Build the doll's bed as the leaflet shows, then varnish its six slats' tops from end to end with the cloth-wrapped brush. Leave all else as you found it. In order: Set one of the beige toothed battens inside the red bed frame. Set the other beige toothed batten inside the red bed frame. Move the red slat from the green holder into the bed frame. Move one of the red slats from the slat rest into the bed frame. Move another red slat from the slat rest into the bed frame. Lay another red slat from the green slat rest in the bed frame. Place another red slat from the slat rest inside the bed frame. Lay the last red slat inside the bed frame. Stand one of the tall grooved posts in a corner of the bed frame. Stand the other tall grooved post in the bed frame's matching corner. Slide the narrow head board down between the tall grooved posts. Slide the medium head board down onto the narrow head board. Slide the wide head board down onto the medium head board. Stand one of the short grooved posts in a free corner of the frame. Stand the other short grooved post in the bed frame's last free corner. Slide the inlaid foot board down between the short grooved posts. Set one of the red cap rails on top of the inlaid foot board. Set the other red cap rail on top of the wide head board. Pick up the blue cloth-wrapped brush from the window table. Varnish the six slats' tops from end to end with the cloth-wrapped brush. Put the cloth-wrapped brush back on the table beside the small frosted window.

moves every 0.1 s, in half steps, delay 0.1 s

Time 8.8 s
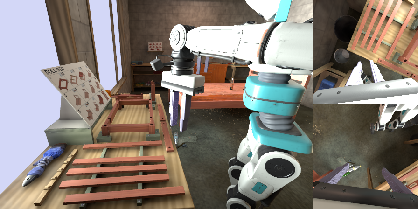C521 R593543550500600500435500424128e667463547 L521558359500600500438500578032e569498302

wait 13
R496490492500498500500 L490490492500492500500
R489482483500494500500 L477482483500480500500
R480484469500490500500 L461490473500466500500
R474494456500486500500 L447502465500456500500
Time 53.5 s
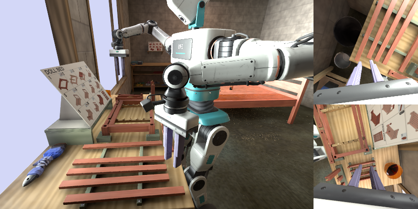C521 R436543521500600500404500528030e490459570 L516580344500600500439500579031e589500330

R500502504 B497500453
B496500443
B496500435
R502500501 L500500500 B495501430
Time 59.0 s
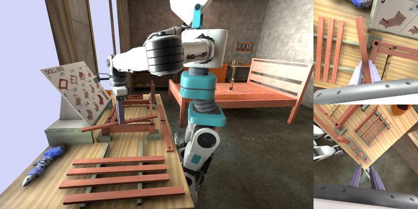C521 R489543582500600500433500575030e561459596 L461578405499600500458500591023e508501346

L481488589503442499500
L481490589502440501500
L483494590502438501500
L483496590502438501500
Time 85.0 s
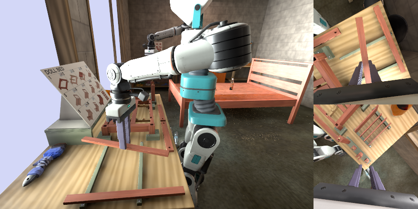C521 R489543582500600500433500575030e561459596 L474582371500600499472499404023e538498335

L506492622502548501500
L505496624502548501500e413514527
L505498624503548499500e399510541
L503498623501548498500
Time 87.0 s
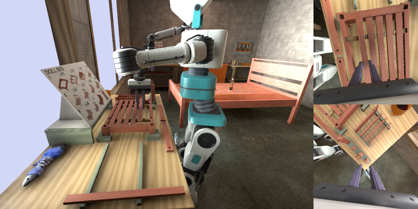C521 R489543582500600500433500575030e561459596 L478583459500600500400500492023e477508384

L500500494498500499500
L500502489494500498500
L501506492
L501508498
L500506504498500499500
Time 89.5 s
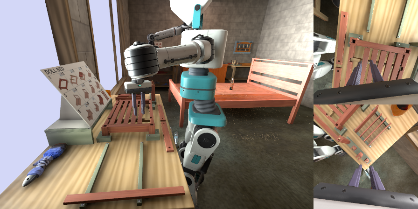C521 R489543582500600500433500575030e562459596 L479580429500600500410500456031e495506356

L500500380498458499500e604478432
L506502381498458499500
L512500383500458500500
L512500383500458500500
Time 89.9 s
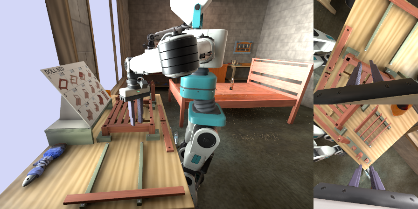C521 R489543582500600500433500575030e561459596 L480580403500600500429500430031e519501340

L508500381498458499500
L504500382498458499500
L504500382498458499500
L506502381497456501500
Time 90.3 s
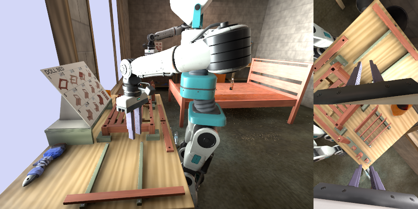C521 R489543582500600500433500575030e561459596 L482580380500600500451501413031e541497335

L506502382497458501500e556496500
L505500384500458500500e544502502
L506500387500460500500e529500502
L506500398498464499500e521500501
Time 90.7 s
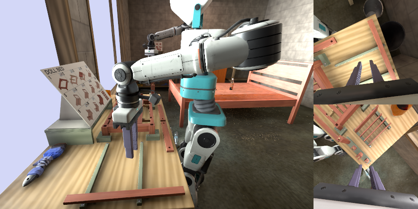C521 R489543582500600500433500575030e561459596 L483581351500600501486501401031e554496335

L504504416497470501500
L502512443497480501500
L501520468498488499500
L499514487
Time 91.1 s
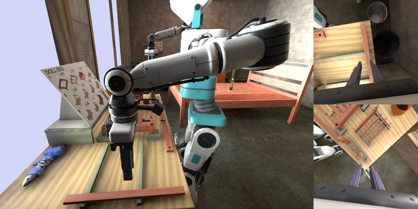C521 R489543582500600500433500575030e561459596 L484582333500600500508500400031e557496335

L500504496
hold
hold
hold
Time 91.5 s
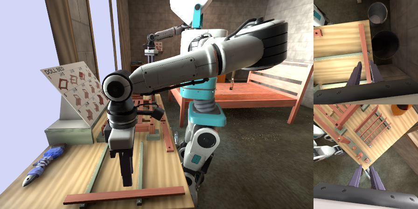C521 R489543582500600500433500574030e561459596 L484584331500600500510500401031e556496335

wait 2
L500520500
L500542500
L501554498
L501554498
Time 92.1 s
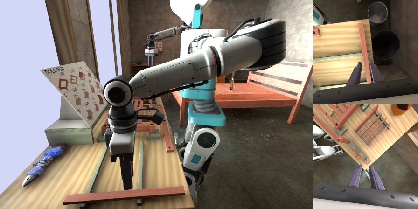C521 R489543583500600500433500574030e561459596 L484588331500600500510500401031e554496335

L500546500
L500534500
L502518501
L500506500
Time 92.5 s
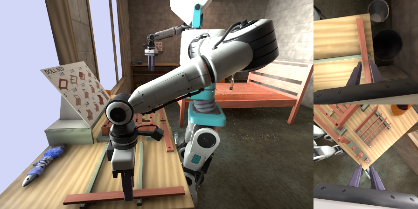C521 R489543582500600500433500574030e561459596 L484598331500600500510500401031e550496334

hold
L500500500500502500500
hold
hold
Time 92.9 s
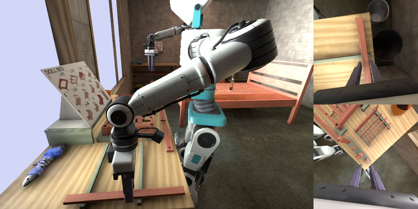C521 R489543582500600500433500575030e561459596 L484599331500600500510500401031e550496334

L500500500500500500469
hold
hold
hold
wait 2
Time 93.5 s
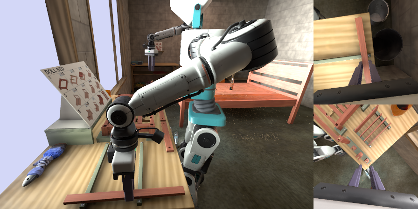C521 R489543582500600500433500575030e561459596 L484599331500600500509500400023e550496334

L500496500
L500476504
L501458515500504500500e523502500
L502450546500516500500
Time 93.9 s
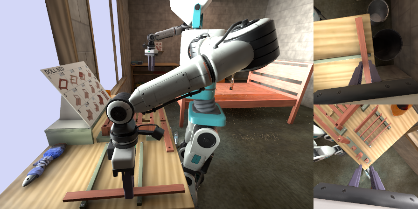C521 R489543582500600500433500575030e561459596 L484596332500600500509500400023e551496334

L502452575500528500500
L501456599500536500500
L503460612501540498500
L503468618501540498500e477508498
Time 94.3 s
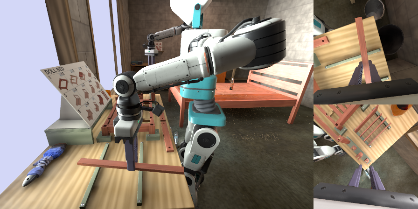C521 R489543583500600500433500575030e561459596 L484585349500600499487499401023e555495335

L502476620503542499500
L501482622502544501500
L501488622503544499500
L487494621503544499500
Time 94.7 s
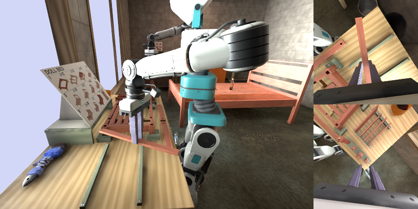C521 R489543582500600500433500575030e561459596 L485581372499600499459499409023e547497334

L472498620503544499500
L470500619500542500500
L478500620500540500500
L490500622502540501500e383516556
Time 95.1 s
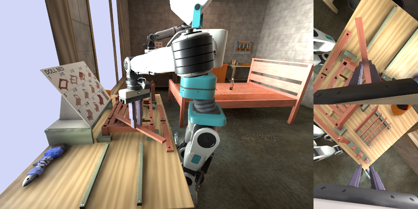C521 R489543582500600500433500574030e561459596 L480580402500600499429499430023e523501339

L500500624502540501500e387512569
L512500622502540501500e397514577
L523500620502540501500e406516586
L533500617503542499500e413510595
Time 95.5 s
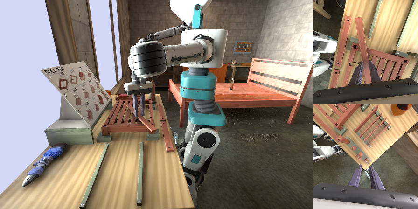C521 R489543583500600500433500574030e561459596 L480580426500600499413499451023e498504354

L536500614503544499500e423514603
L523500605502540501500e437512600
L509502591502532501500
L502512563501522498500
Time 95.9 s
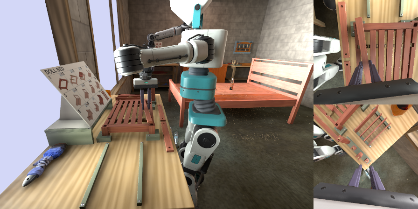C521 R489543583500600500433500575030e561459596 L487580453499600499401499484023e480507376

L502518535503512499500
L499514515502506501500
hold
L500500500
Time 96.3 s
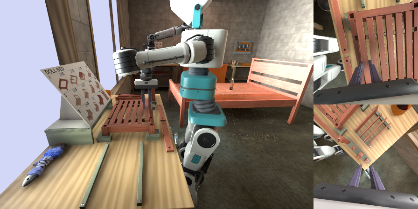C521 R489543582500600500433500574030e561459596 L487583460500600500400500492023e476509386

hold
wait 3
L500502494498500499500
L500504489496500499500
L499506491496500499500
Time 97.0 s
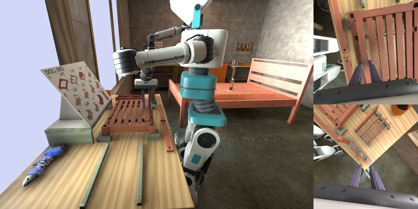C521 R489543583500600500433500575030e561459596 L487583459500600499400500492023e476509386

L499508497
L500506506
L500504511
L500506506502500501500
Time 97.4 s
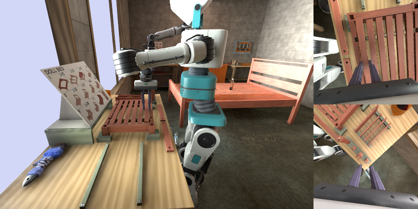C521 R489543582500600500433500575030e561459596 L487584458501600498400500492023e476510386

L499508502504500501500
hold
hold
hold
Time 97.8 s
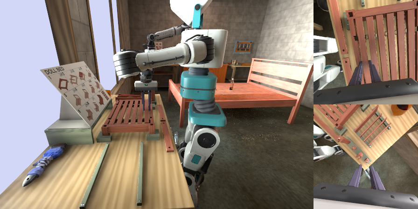C521 R489543582500600500433500575030e561459596 L487586459500600499400500492023e477511386

L499500502502500501521
hold
hold
hold
hold
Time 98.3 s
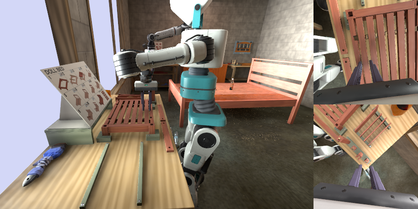C521 R489543582500600500433500575030e561459596 L487586460500600500400500492039e477511386

hold
L500490500
L497472501500498500500
L487454512500490500500
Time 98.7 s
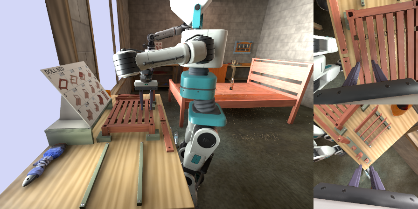C521 R489543582500600500433500575030e561459596 L487585460500600500400500492044e477510386

L475442527499482497500
L464436540499472497500
L454428549500466500500
L448424553499462502500
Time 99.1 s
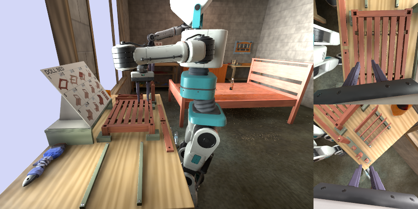C521 R489543583500600500433500575030e561459596 L480571466501600500403500476044e474505390

L447426555499462502500
L451432550500466500500
L459442542500470500500
L468462533501476503500
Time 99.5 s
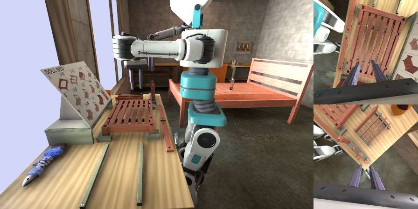C521 R489543583500600500433500574030e561459596 L470555478501600499413500450044e472497402

L478486524501484503500
L487500512500492500500
L494502504500496500500
hold
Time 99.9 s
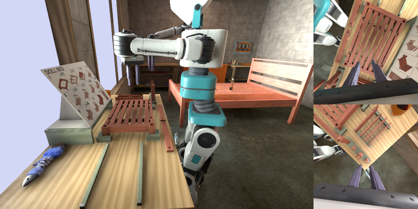C521 R489543583500600500433500574030e561459596 L465552482500600499419500441044e471494408

hold
hold
B499500496
B496500485
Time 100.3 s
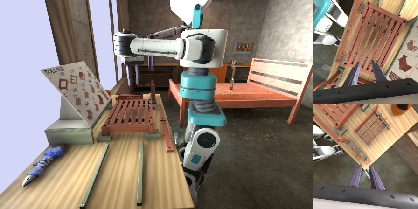C521 R489543583500600500433500575030e561459596 L465552482500600500419500441044e471494408

B492500469
R504500501 L503500503 B487501454
B484501442
R504498501 B482501435
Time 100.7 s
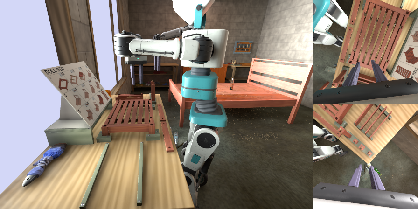C521 R506543590500600500442500581030e576459596 L471552493500600500413500450044e470494416

B482501432
L500500500500502500500 B482501433
B484501439
B486501448
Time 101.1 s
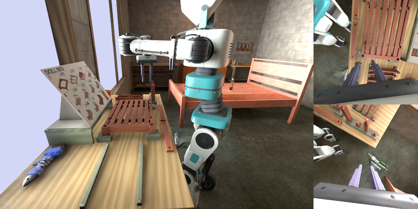C521 R536543598500600500457500590030e609459590 L484552509500600500406500467044e469494436

L498500499 B490501461
B494500477
R496502499 B499500489
R494502500 L496500499500498500500 B508500485
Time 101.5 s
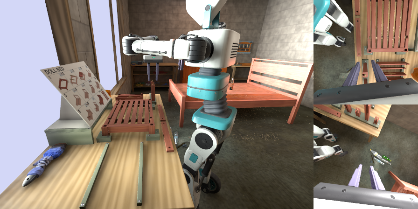C521 R558543600499600500469500595030e629459584 L495552518500600500402500480044e470494448

R497500501 L498500499 B518499470
L499502504500500500500 B524499458
B524499456
R503500499 B518499467
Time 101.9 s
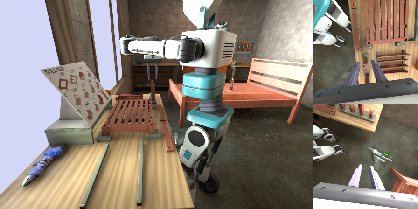C521 R564543608500600500478500598030e633459584 L494552532500600500401500489044e464494461

R501498496 B508500485
R499498497 L500498496
L500498496
hold
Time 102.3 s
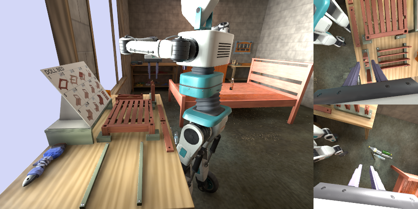C521 R568543610500600500483500598030e636459584 L494552537500600500400500493044e461494472

hold
hold
hold
hold
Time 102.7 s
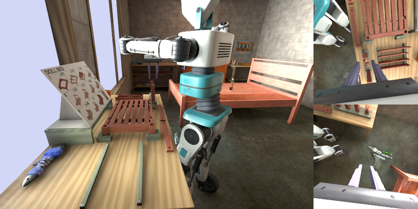C521 R568543610500600500483500598030e636459584 L495552537500600500400500493044e461494471

L500504500
L500514500
L500522500501500498500
L500516500
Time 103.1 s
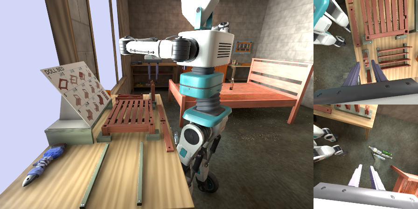C521 R568543610500600500483500598030e636459584 L495554537500600500400500493044e461495471

hold
L500502500
hold
hold
hold
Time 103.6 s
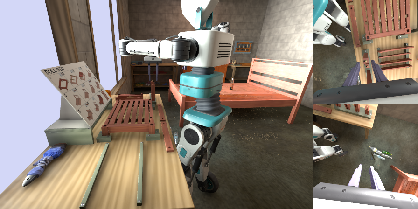C521 R568543610500600500483500598030e636459584 L495556537500600500400500493044e460496471

hold
L499520502
L499540502499500502500
L500554500497502501500
L499556502
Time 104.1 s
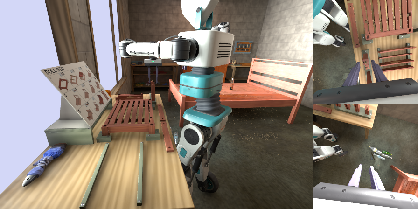C521 R568543610500600500483500598030e636459584 L494561538500600500400500493044e460498471

L500550500
L500536500
L500518500
L500506500
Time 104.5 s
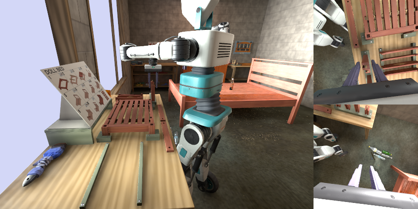C521 R568543610500600500483500598030e636459584 L494571538500600499400500494044e461503471

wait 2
L500498500500500500460
L500498500500500500460
L500500500500500500460
hold
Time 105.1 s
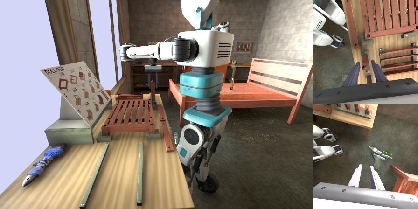C521 R568543610500600500483500598030e636459584 L494571538500600499400500494036e461504471

L500500500500500500474
hold
L500496500
L500476500
L498452499
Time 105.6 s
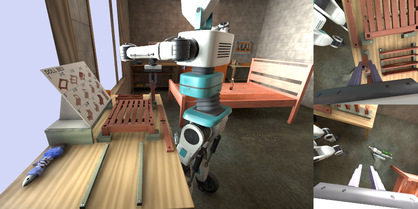C521 R568543610500600500483500598030e636459584 L494570537500600499400500494025e461503471

L484434492
L464426482
L432442464
L406464450
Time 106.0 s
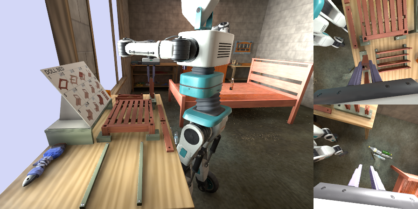C521 R568543610500600500483500598030e636459584 L489556535500600500400500494025e459497468

L391476442500498500500
L388478441
L388478441
L388478441
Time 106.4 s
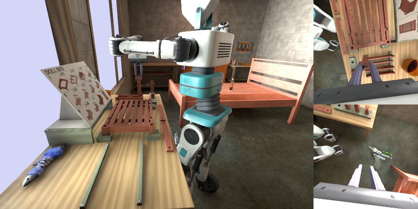C521 R568543610500600500483500598030e636459584 L465550522500600500400500493025e453495451

L387480443
L391482444499498502500
L404492449
L420506457
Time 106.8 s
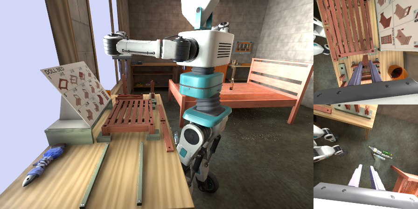C521 R568543610500600500483500598030e636459584 L441546510500600500400500492025e451494438

L450524475
L478534490
L496524499
hold
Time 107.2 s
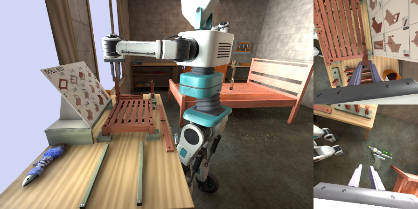C521 R568543610500600500483500598030e636459584 L432552505500600499400500492025e451496434

hold
hold
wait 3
L498508499501500498500
L499514497501502498500
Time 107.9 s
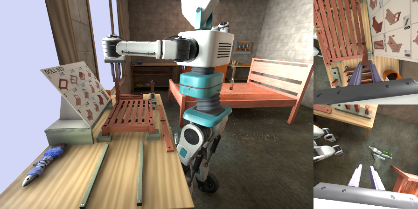C521 R568543610500600500483500598030e636459584 L432552505499600499400499492025e451496434

L499518497
L498518499
L500518500
L500516500
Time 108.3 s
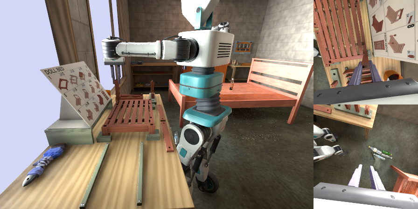C521 R568543610500600500483500598030e636459584 L432555505500600499400500493025e451498433

L500516500
L500514500
L500510500
hold
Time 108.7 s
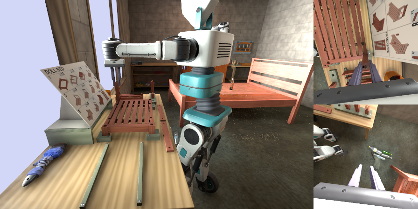C521 R568543610500600500483500598030e636459584 L432559505500600499400500493025e451499433

hold
L500502500500500500519
hold
hold
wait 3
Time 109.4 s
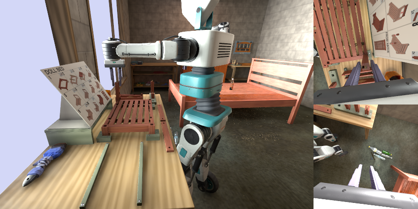C521 R568543610500600500483500598030e636459584 L432559505500600499400500493045e451499433

L500488500
L500466500
L503442503e500472504
L506426507500496500500e501460513
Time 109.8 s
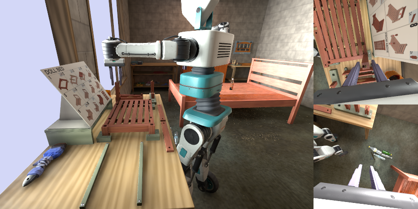C521 R568543610500600500483500598030e636459584 L432558505500600499400500493044e451498433

L521436523500484500500e502468524
L544460548500466500500
L563484571500452500500
L574504581500444500500
